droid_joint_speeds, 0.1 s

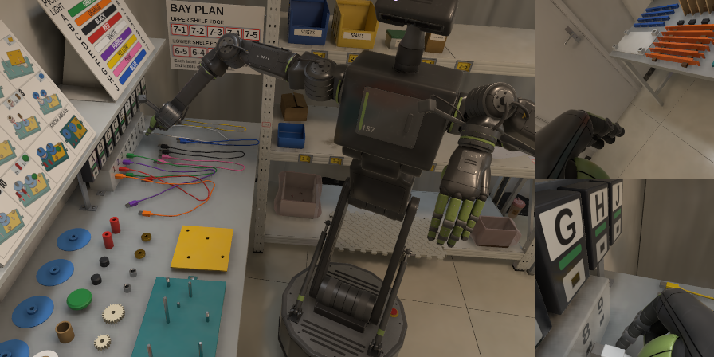R joints 69 100 -121 70 -128 57 -8, 80 -848 47, 16 -54 -82, -93 -36 5, 2, tips 17 35 125, 16 58 125, 6 45 62, -10 43 55, -22 42 51. L joints 103 49 -70 115 76 -98 63, 460 177 372, 0 0 -100, -100 0 0, 96, tips 15 12 123, 21 -106 124, 4 -106 125, -13 -107 122, -28 -104 102. Torso joints 456. Base. Camera 1153 124 889, -73 -32 -60, -44 90 6

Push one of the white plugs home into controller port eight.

[-0.01, -0.06, -0.04, -0.10, 0.06, -0.06, -0.03, 1.00, -0.011, -0.002, 0.002, 0.000, 0.000, 0.000, 0.000, 0.000, 0.010, 0.000, 0.000, 0.000, 0.000, 0.000, 0.000, 0.00, 0.00, 0.00, 0.00, 0.00, 0.00, 0.00, 0.00, 0.000, 0.000, 0.000, 0.000, 0.000, 0.000, 0.000, 0.000, 0.000, 0.000, 0.000, 0.000, 0.000, 0.000, 0.000, 0.000, 0.000, 0.000, 0.00]
